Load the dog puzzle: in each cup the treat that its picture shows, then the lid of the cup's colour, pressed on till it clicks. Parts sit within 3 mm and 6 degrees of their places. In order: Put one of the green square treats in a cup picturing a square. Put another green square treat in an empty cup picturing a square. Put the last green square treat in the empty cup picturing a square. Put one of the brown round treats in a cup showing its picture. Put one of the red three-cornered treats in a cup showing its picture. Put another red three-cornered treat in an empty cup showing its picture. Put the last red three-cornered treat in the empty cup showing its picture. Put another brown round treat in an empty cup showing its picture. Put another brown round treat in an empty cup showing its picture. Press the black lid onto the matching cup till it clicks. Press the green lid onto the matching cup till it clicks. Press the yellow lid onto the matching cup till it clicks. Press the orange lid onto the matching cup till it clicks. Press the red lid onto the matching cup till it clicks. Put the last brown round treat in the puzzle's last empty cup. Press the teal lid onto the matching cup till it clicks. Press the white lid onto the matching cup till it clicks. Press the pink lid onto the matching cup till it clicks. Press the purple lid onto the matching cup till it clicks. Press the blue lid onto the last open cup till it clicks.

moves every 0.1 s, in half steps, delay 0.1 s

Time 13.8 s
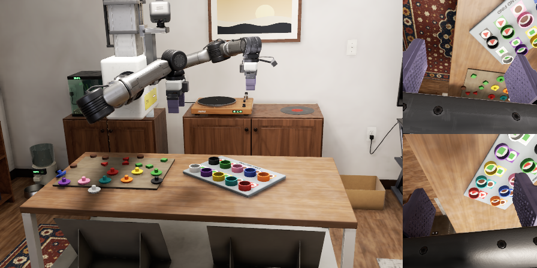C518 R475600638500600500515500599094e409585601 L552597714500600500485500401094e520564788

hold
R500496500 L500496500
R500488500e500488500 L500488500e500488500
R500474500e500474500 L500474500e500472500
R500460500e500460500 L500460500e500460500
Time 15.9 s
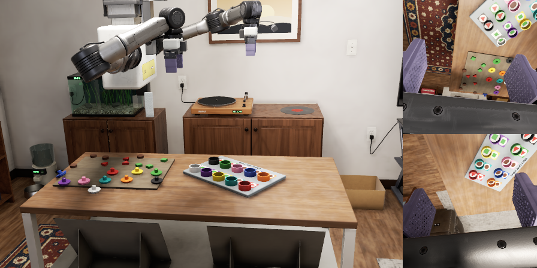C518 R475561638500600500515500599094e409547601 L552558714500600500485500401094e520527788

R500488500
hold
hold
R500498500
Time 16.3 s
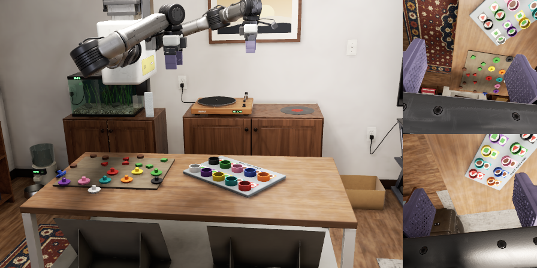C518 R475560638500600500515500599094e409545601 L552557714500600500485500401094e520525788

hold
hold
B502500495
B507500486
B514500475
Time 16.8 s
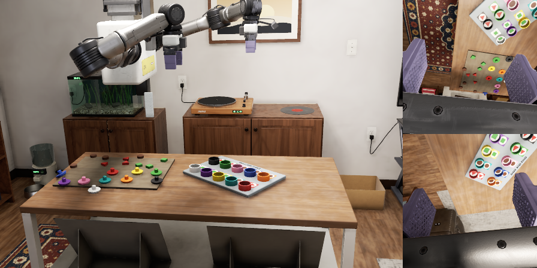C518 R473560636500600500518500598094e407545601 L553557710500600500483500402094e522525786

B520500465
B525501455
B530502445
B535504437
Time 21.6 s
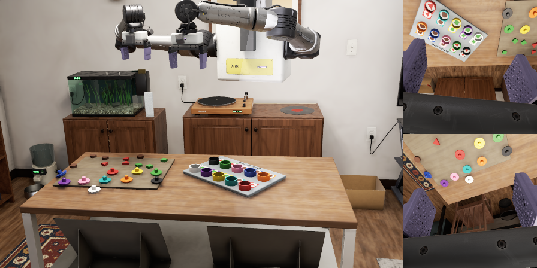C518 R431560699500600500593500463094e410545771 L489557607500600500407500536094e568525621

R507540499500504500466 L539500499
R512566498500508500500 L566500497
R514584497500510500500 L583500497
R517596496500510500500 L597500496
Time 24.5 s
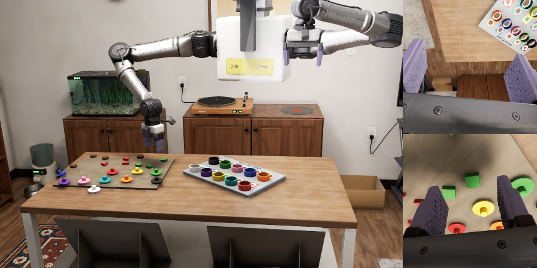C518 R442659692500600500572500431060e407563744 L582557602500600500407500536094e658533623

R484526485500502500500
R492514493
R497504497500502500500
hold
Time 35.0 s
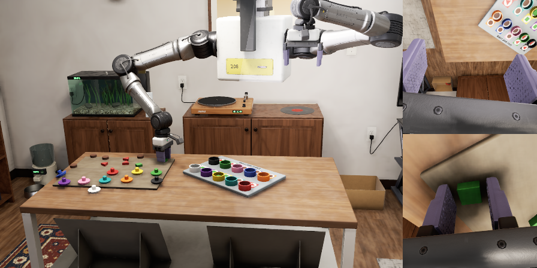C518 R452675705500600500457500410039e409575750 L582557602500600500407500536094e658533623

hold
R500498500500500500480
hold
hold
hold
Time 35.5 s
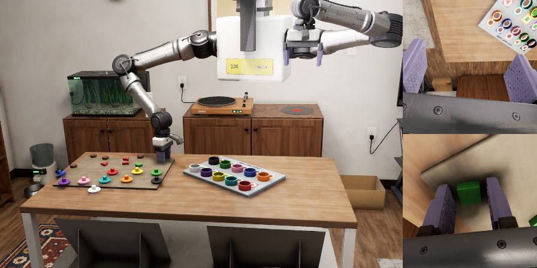C518 R452675705500600500457500410036e409575750 L582557602500600500407500536094e658533623

hold
hold
hold
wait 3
R501482498
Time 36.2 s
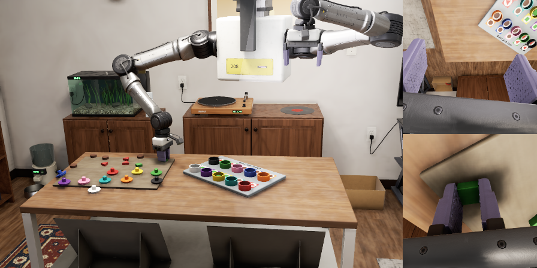C518 R452675705500600500457500410023e409575750 L582557602500600500407500536094e658533623

R504460495
R512434487500504500500
R522420477500510500500
R541422458500514500500
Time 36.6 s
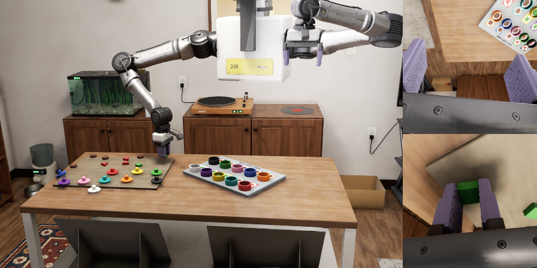C518 R454665704500600500455500411023e408571752 L582557602500600500407500536094e658533623

R557438443500514500500e498504441
R574460431500512500500
R577480423500514500500
R582494421501514498500
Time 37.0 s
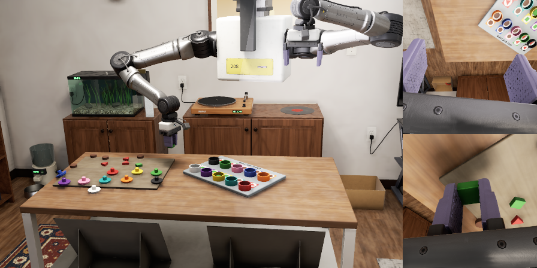C518 R466654691500600500447500415023e409575736 L582557602500600500407500536094e658533623

R580498420500514500500
R580500420500512500500
R579502422500514500500e547536394
R579508422498514499500e554534399
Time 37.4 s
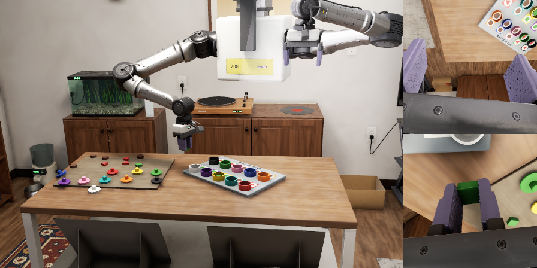C518 R483653675500600500439500421023e418584713 L582557602500600500407500536094e658533623

R576518425498514499500
R567536436500512500500
R553548450500510500500
R530550469500508500500
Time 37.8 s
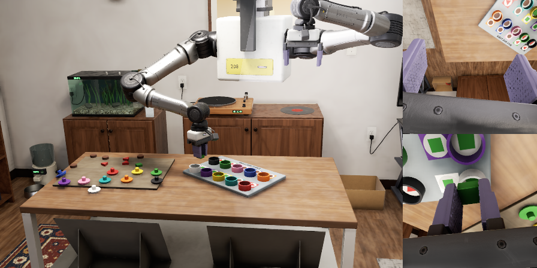C518 R497659660500600500431500427023e430592697 L582557602500600500407500536094e658533623

R512540487
R501522498498502499500
R500508500
hold
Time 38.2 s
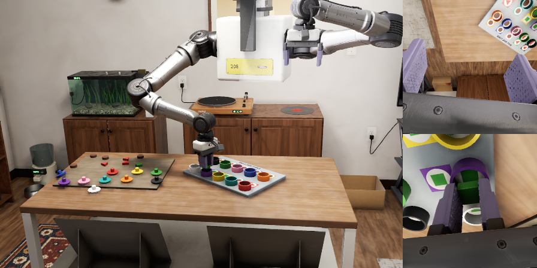C518 R500666657500600500429500430023e432596697 L582557602500600500407500536094e658533623

hold
R500508500
R500516500
R500518500
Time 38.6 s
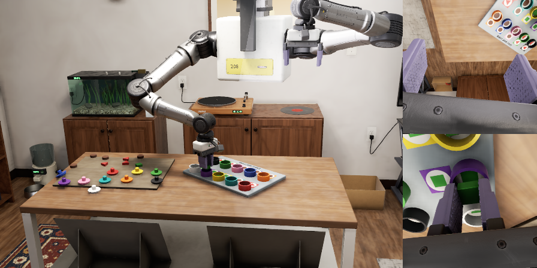C518 R500667657500600500429500430023e433597697 L582557602500600500407500536094e658533623

R500514500
R500508500
hold
hold
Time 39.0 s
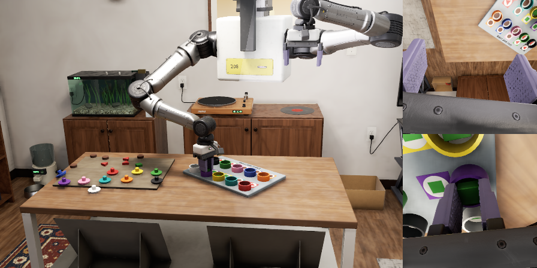C518 R500669657500600500429500430023e433597697 L582557602500600500407500536094e658533623

R500500500502500501512
hold
R500500500500500500500
hold
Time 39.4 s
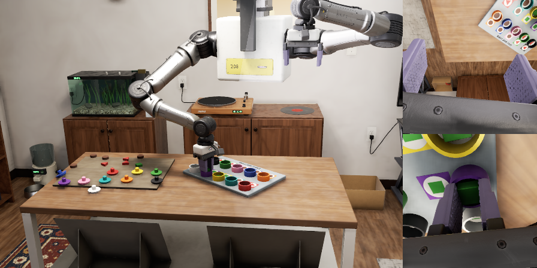C518 R500669657500600500429500430033e434597697 L582557602500600500407500536094e658533623

hold
hold
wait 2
R497482501
R492462503500500500504
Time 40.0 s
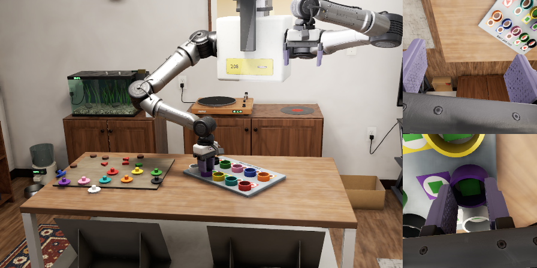C518 R500667658500600500429500429035e433597697 L582557602500600500407500536094e658533623

R475442507500502500500
R458436518500504500500
R434446529500506500500e444450547
R416462537500508500500
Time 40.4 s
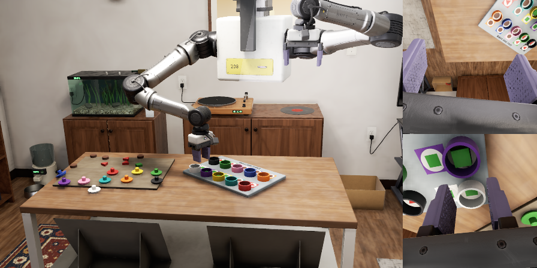C518 R490655662500600500427500432039e425589703 L582557602500600500407500536094e658533623

R405478542500508500500
R402492544502508501500
R401498542502508501500
R403500543500506500500
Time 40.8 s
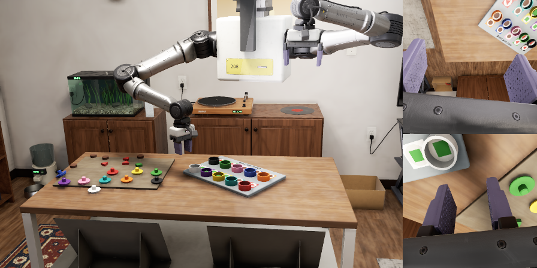C518 R469653671500600500423500436039e414581721 L582557602500600500407500536094e658533623

R403500543500506500500
R400502544500508500500
R400502544500508500500e480454582
R402502544500508500500
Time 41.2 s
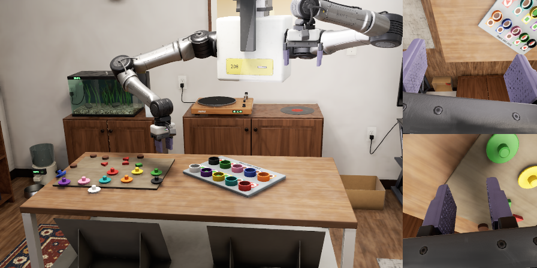C518 R449654680500600500420500440039e408572739 L582557602500600500407500536094e658533623

R402506540500508500500
R405516542500508500500
R418530536500506500500
R435542528501504503500
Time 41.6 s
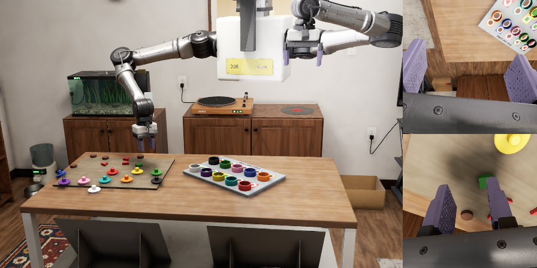C518 R432657688501600500417500444039e408567752 L582557602500600500407500536094e658533623

R462544515501504503500
R484536507
R497522503
hold
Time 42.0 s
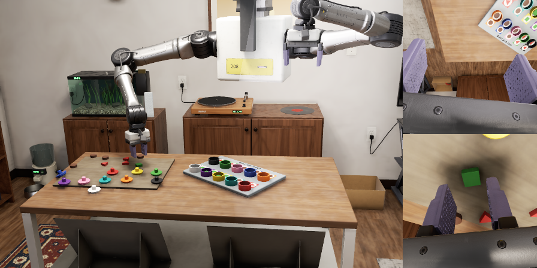C518 R427664690500600500416500445039e408569752 L582557602500600500407500536094e658533623

hold
hold
R496512505
R494526510
R493540512499500497500
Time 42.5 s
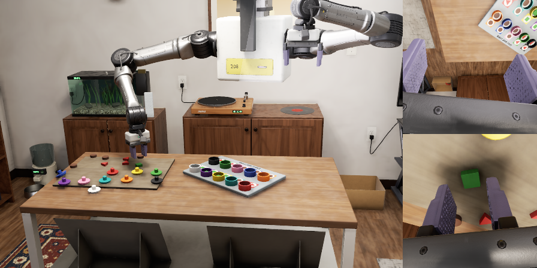C518 R426666690499600500416500445039e408570752 L582557602500600500407500536094e658533623

R494544509
R498538506
R502528501
R500514500
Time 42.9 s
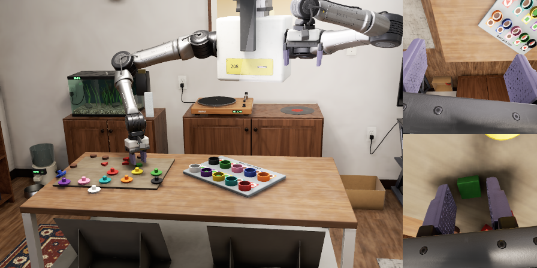C518 R425674692501600500416500445039e409573750 L582557602500600500407500536094e658533623

R500504500
hold
hold
R500500500500500500480
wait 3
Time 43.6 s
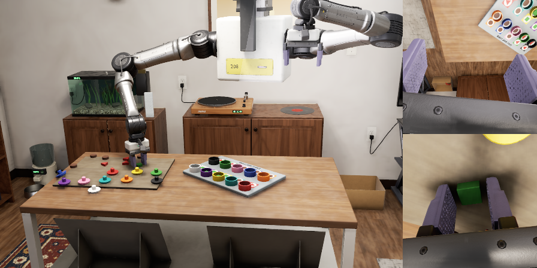C518 R425675692501600500416500445039e409573750 L582557602500600500407500536094e658533623

hold
hold
hold
hold
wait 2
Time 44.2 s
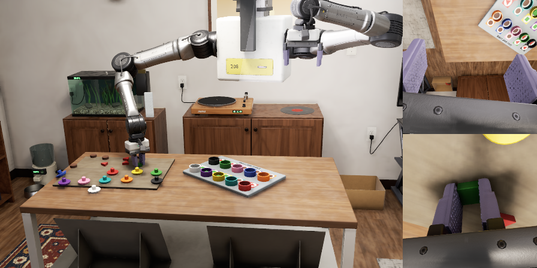C518 R425675692501600500416500445023e409573750 L582557602500600500407500536094e658533623

R503480499
R505458498
R513434494500498500500
R528422490500494500500
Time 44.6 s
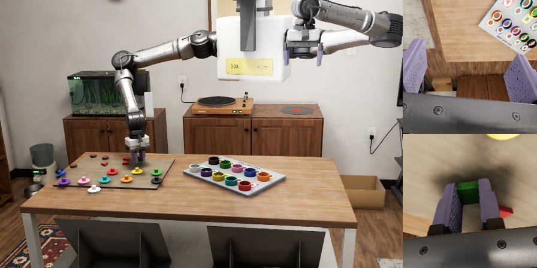C518 R427665691500600500417500445023e408570753 L582557602500600500407500536094e658533623

R553424481500492500500e496476500
R575438474502492501500e496490477
R593460467502492501500
R601480463500492500500
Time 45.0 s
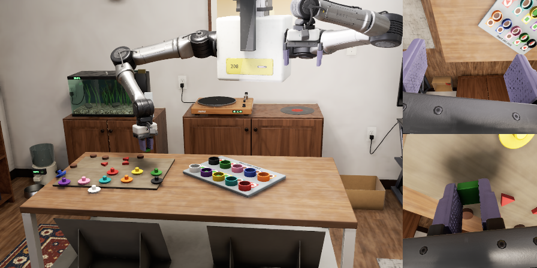C518 R441654686500600500420500440023e408568749 L582557602500600500407500536094e658533623

R604494462500492500500
R604498462500492500500
R604500462501492498500e518540412
R606502463501492498500e525540407
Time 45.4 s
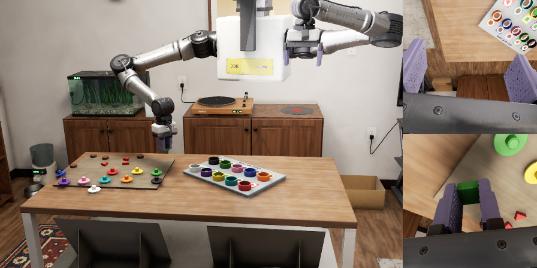C518 R463653679500600500423500436023e410576733 L582557602500600500407500536094e658533623

R604510462500492500500e534546406
R600520465500492500500e541550409
R586536470500492500500
R565548477500492500500
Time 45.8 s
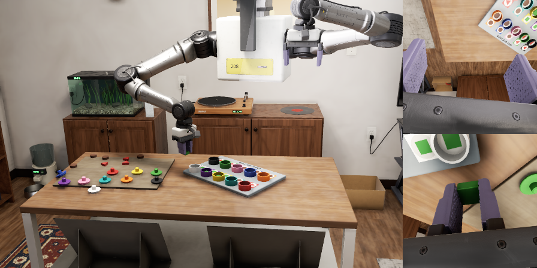C518 R484659670500600501428500431023e418586714 L582557602500600500407500536094e658533623

R540548486
R517540494498498499500
R503522499
hold
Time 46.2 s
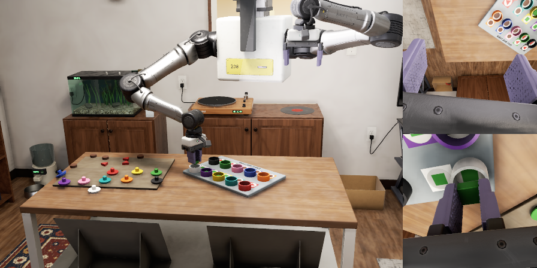C518 R488666669500600500429500430023e423592710 L582557602500600500407500536094e658533623

hold
R500500500
R499502502
R499508502
R499516502
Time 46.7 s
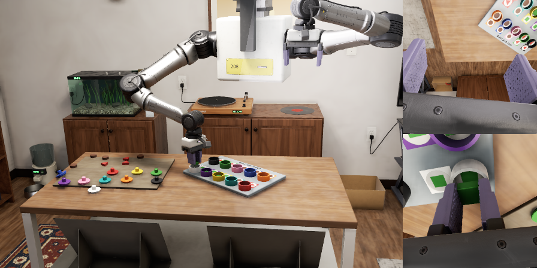C518 R488666669500600500429500430023e423593710 L582557602500600500407500536094e658533623

R500518500
R500516500
hold
hold
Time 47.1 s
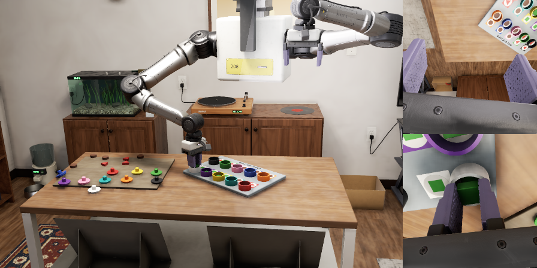C518 R488669669500600500429500430023e424594710 L582557602500600500407500536094e658533623

R500500500
hold
R500500500500500500512
hold
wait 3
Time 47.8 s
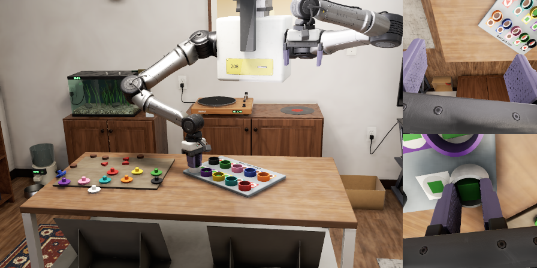C518 R488669669500600500429500430035e424594710 L582557602500600500407500536094e658533623

hold
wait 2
R499482502
R494462504500500500510
R480444513
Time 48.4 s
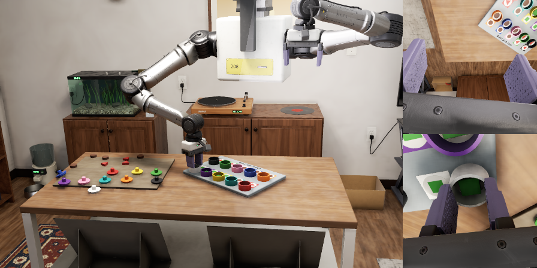C518 R488666670500600500429500430035e422592711 L582557602500600500407500536094e658533623

R463438528
R443444544e454444559
R428460555
R419478562
